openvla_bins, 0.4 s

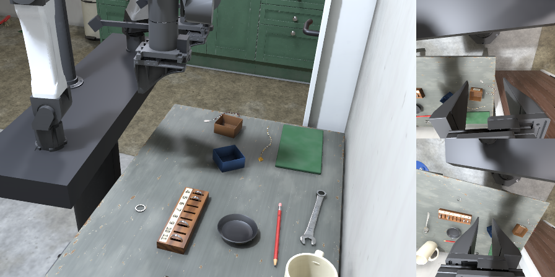R -135 -112 903, -5 83 55, 14 -54 83, 28. L -90 -231 1168, -4 84 54, 19 -52 83, 75. Camera 631, 3 -84 -55

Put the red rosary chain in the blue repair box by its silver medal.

155 129 186 127 104 116 97 120 126 141 135 126 132 255
